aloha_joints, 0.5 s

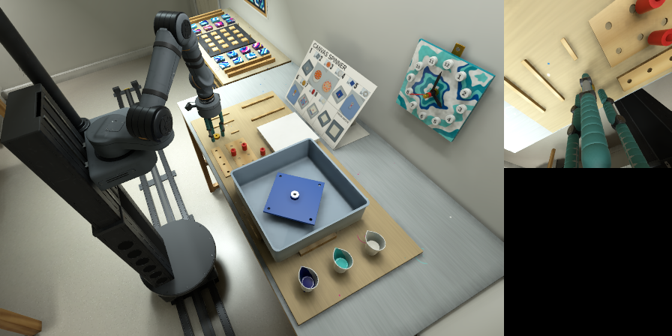R joints 35 -81 49 119 -3 13 31, 414 140 850, 0 0 -100, 18 -98 0, 44. Torso joints 829. Base. Camera 228 -807 1737, 21 60 -77, 90 -43 -9
[0.614, -1.407, 0.860, 2.079, -0.050, 0.231, 0.545, 0.34, 0.829, 0.000, 0.000, 0.000]

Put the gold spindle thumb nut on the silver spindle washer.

[0.612, -1.406, 0.861, 2.077, -0.052, 0.233, 0.547, 0.15, 0.829, 0.000, 0.000, 0.000]
